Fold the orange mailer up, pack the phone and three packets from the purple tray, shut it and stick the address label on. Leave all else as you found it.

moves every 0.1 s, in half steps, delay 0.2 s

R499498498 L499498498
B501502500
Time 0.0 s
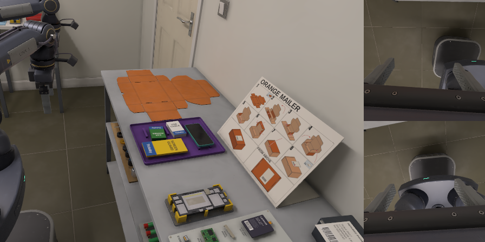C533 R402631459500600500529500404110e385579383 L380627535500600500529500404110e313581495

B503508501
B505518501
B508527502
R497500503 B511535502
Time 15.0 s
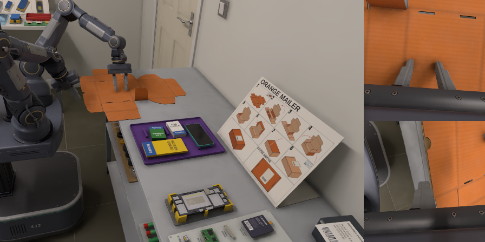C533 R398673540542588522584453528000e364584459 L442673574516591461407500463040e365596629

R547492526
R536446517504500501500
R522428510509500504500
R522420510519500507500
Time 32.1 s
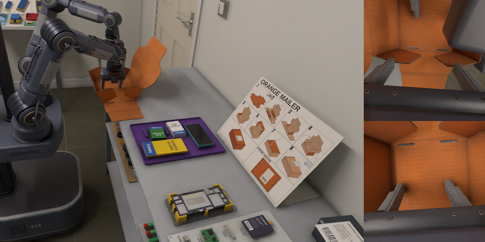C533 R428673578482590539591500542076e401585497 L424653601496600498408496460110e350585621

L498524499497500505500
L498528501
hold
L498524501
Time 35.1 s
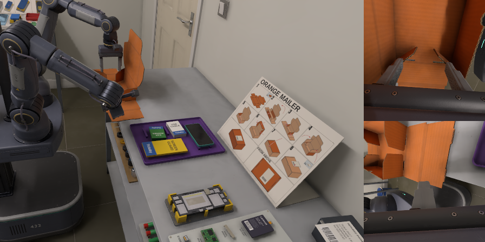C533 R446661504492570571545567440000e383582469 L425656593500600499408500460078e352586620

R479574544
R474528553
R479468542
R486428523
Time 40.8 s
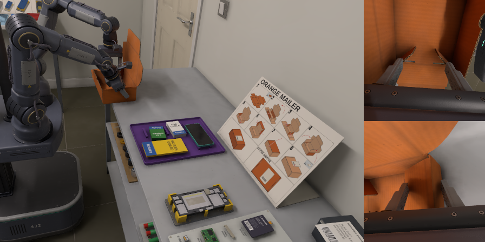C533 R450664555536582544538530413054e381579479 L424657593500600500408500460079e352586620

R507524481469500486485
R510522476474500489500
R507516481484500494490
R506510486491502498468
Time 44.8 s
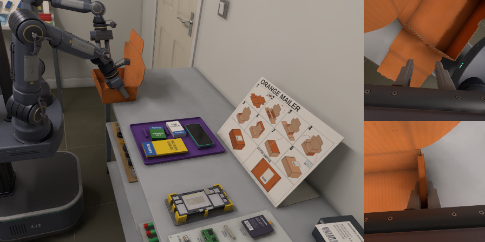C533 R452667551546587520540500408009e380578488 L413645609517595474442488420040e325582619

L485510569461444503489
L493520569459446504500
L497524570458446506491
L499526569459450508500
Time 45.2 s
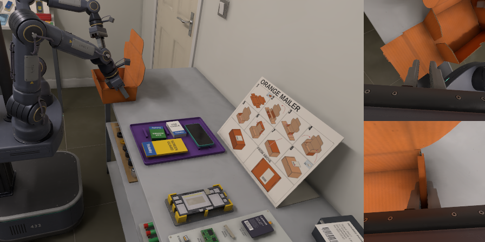C533 R452667551546587520540500408009e380578488 L409645625533585459482463409019e319581617

L502526570457450508491
L502526564460454507500
L501520554469460507500
L499512532480476504500
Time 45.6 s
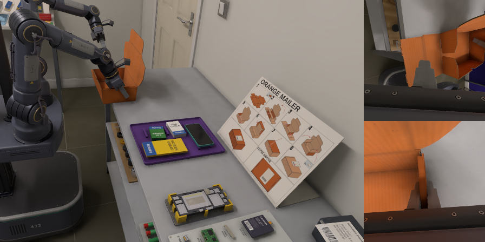C533 R452667551546587520540500408009e380578488 L409650638544574450512440421000e324583622

hold
L500500500500498500500
L499498498
hold
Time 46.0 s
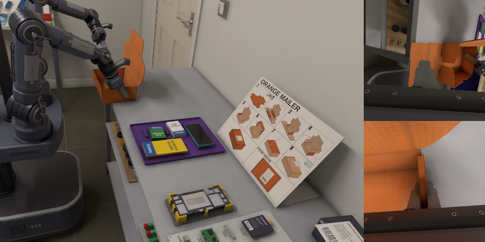C533 R452667551546587520540500408009e380578488 L410653645551568447528429436000e327584625

hold
hold
L499498496
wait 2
L499498498
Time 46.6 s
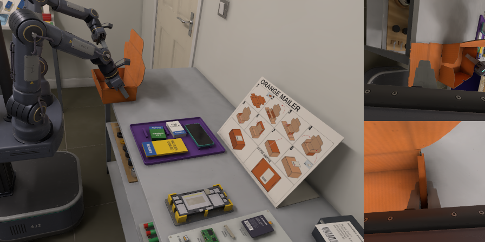C533 R452667551546587520540500408009e380578488 L410653645551568448528429435000e327584625

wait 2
R499500496507500504500 L501522498
R499500496514500506500 L504546499
R500498494519500509500 L508562498
R500498494517500508500 L510562493
R501498496512500505500 L515550473
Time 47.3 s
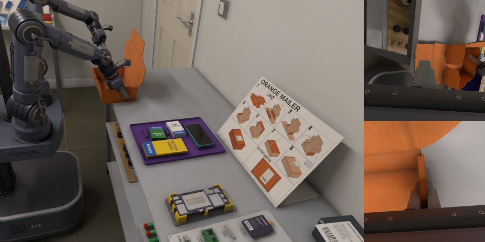C533 R452667550545587522540503408009e380578486 L410656645551568448528429435000e328585627

L520532455
L522496448
L521466450
R498498499493500498500 L519438457
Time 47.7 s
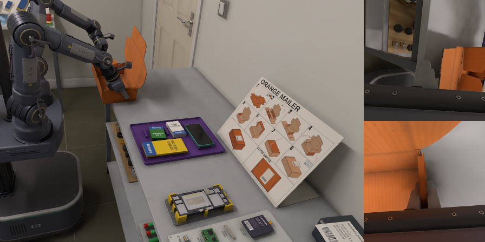C533 R452667550541586531540514409009e380579483 L413668640551568448528429435000e332586629

R495498504488500493500 L518424453
R494498508486500494500 L522426446
R495498506486500494500 L524432441
R497498505490500495500 L528442438
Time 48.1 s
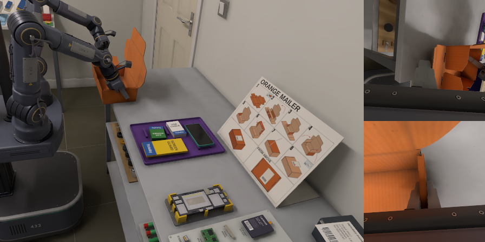C533 R453667550543586526540508408009e380578485 L417658631551568448529429435000e328584624

R498498501 L526456438500500500510
L524472441499500498508
L525484443499500498516
L522494448
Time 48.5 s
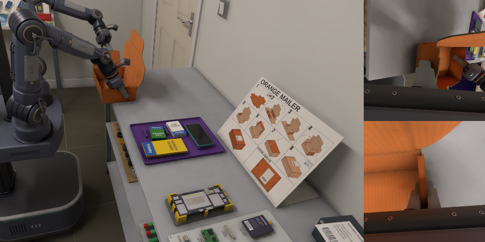C533 R452667551546587521540501408009e380578488 L423647619551569448529430435000e324582620

L519500451501498498532
L517508458504494493500
L513516467505490490534
L512524471512488492500
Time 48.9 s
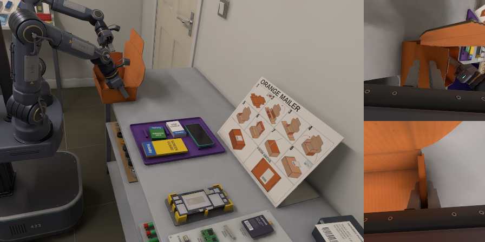C533 R452667551546587520540500408009e380578488 L427645608552568449528429435024e324582619

L512530469519488494519
L510536470526488497500
L508540477529490498506
L505544482534490501500
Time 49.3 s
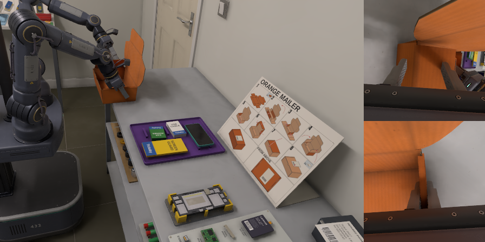C533 R452667550546587521540501408009e380578487 L430650602559569459530433432069e323581618

L504546486534492503495
L500546494535496506500
L497544503535500513483
L492538509536500517500
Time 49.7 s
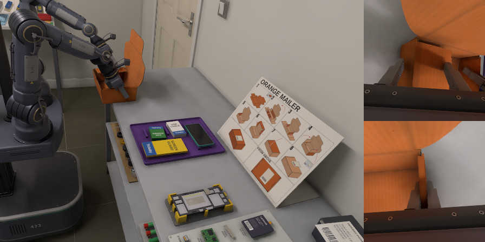C533 R452667550546587520540500408009e380578488 L432657598562575477534447422075e325581618

L494532508534500517490
L493522512534498515490
L492518515534498515483
L490512522531500514500
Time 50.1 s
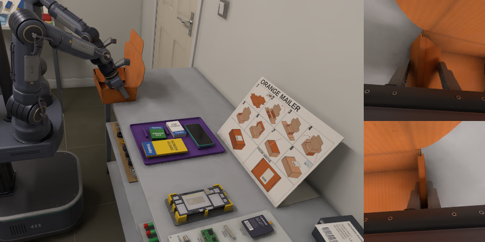C533 R452667550546587520540500408009e380578488 L431666599555583499538473412050e331581617

L488506524527500513490
L490500522517500510479
L495492510
L496494507502498501491
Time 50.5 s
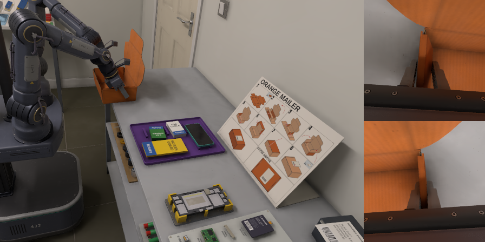C533 R452667551546587520540500408009e380578488 L430668603547586517540497408026e337581615

L497496505502498499492
L497498503502498499494
L496498501500500500495
L498498501500500500495
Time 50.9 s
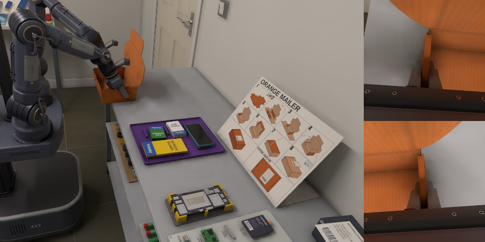C533 R452667551546586520540500408009e380578488 L429668604546586520540500408009e337581615

L499498502
hold
hold
R515492494500500500507 L517492495500500500507
R536486489 L540486488
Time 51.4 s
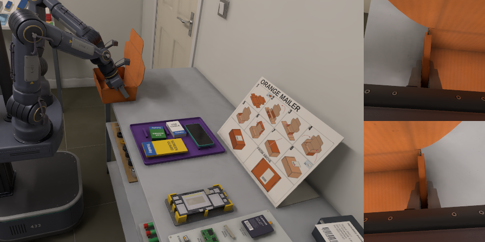C533 R452667551546586520540500408009e380578488 L429668604546586520540500408009e337581615

R570488482500502500500 L577488480500502500500
R598494478500502500500 L605494475
R615498473500502500500 L623498472500504500500
R619498472500504500500 L625498470499504498507
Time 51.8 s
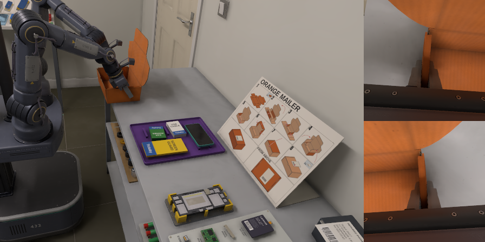C533 R459665549546587520539500408009e382579489 L437666602546587520539500408009e344581614

R617496472499504498507 L623496470
R611498474 L619498472499502498500
R584508480501502498500 L589508478499502498500
R552514487 L556514486499502498500
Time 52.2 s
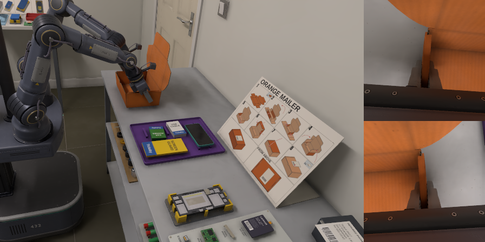C533 R484665542546587518537500407009e395582495 L463666596546587519537500407009e366588609

R520510498 L524510495
R504502501
R499502502500500500500
hold
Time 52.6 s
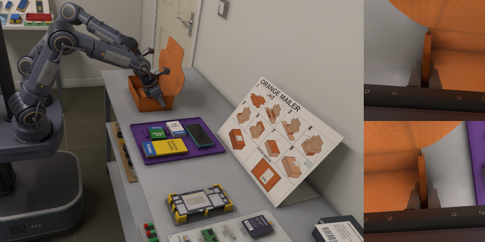C533 R496667539547587518536500407009e403586497 L476668593547587518536500407009e378594606

hold
R497510503 L500508500
R497518503 L500516500
R497526503 L500522500
R496532501 L499528498e510510505
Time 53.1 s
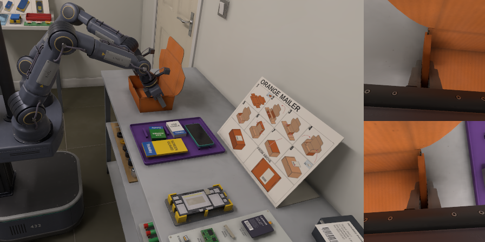C533 R497667539547586518536500407010e404587497 L476668593547587518536500407010e378595606

R496534501501500502507 L499532498500500500507
R497534503 L498532499
hold
R497526503 L498526501
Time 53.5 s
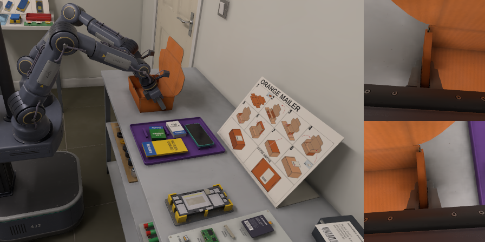C533 R497671539547586518535500406010e405587498 L477671593547586518536500407010e379595607

R497528503 L500528500
R497530503 L500530500
L500530500
hold
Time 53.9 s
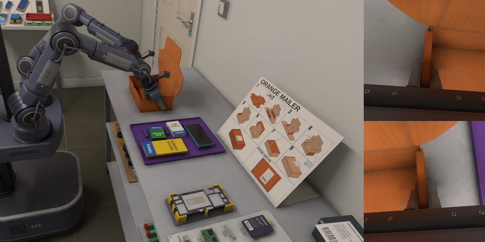C533 R497671539546587518535500406010e405588498 L476671593546587517536500407010e379596607

hold
hold
hold
hold
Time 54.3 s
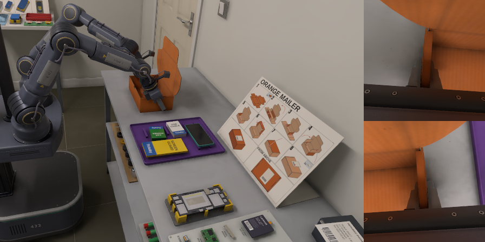C533 R496671539546587517535500406010e405588499 L476671593546587517536500407010e380596607

R499530504501498498510 L500528500501500498510
R499530504501498498504 L500528500501500498504
hold
R499528502
hold
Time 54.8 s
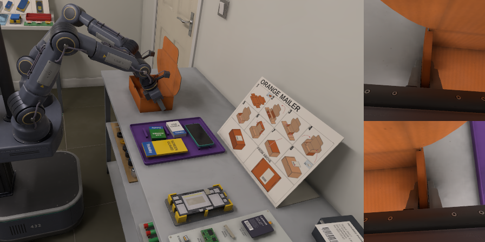C533 R496671539546587517536500407019e406588499 L476672593546587517536499407010e380596607

hold
R501520502 L501520504
R501506502 L501506504
R501496502500500494519 L501496504505500494519
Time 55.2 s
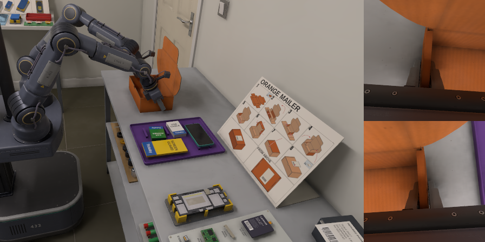C533 R496672539545588518536501407014e406588498 L476672592545588516536499407014e380596607

R498488501 L499490502
R493480498501500496531 L494480500503500495531
R486468494 L484468496
R479460494501502498531 L479460492501498498537
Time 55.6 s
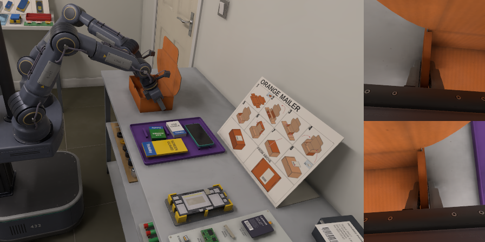C533 R496671539545587518536500407014e405588498 L476671593546587517535499406014e379596607

R477458492 L477460492
R481466493 L482466495
L489484497
hold
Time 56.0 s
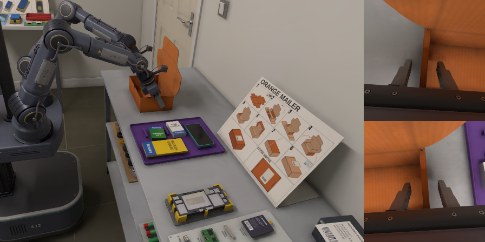C533 R493665538547587518535500407050e400585495 L474665591547587518536500407046e374592607

R498500501
hold
hold
hold
